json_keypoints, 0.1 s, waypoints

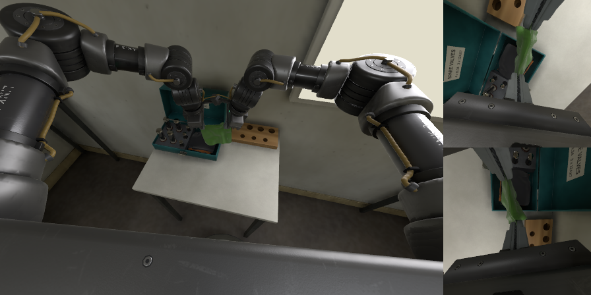R 582 25 198, 21 29 -93, 97 9 24, 2. L 573 127 197, 25 -8 -97, -97 -9 -24, 3. Base. Head 5 55. Camera 122 6 694, 57 5 -82, 9 -100 0
{"right": {"points": [556.7, -10.1, 309.9, 570.9, 23.7, 195.1, 592.4, 25.7, 200.5]}, "left": {"points": [542.9, 136.8, 312.5, 561.5, 125.9, 193.9, 583.6, 127.9, 199.4]}, "base": [0.0, 0.0, 0.000], "head": [0.086, 0.959]}

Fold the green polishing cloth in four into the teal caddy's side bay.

{"right": {"points": [573.7, 25.6, 304.8, 601.6, 64.0, 194.1, 620.6, 63.1, 200.4]}, "left": {"points": [582.2, 172.4, 309.6, 610.2, 163.1, 192.9, 629.2, 162.4, 199.2]}, "head": [0.102, 0.959]}
